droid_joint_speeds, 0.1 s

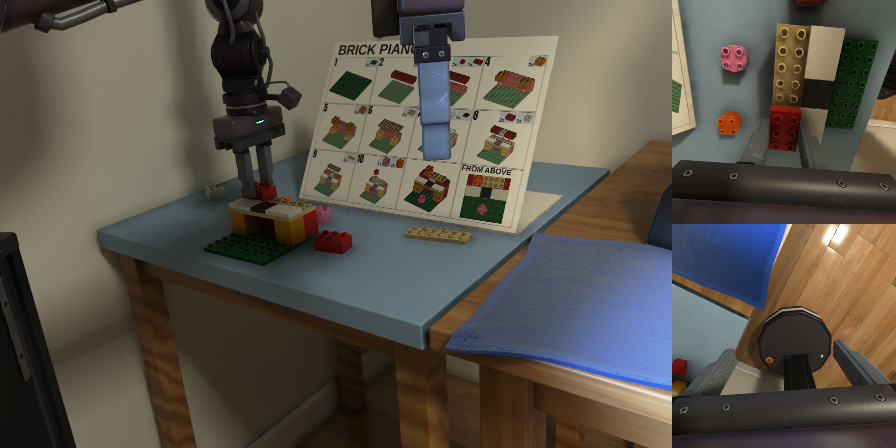R joints 4 -3 -42 99 2 -104 40, 373 44 1008, 0 0 -100, 0 -100 0, 110. L joints 29 85 -116 97 -3 -12 -118, 100 472 835, 0 0 -100, -52 -86 0, 30. Torso joints 944. Base. Camera 360 -494 1129, -13 93 -35, 99 11 -9

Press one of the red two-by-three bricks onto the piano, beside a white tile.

[0.02, -0.01, -0.01, -0.02, 0.00, 0.00, 0.01, 0.00, -0.05, -0.18, 0.00, -0.20, 0.04, 0.04, 0.07, 1.00, -0.001, 0.000, 0.000, 0.00]
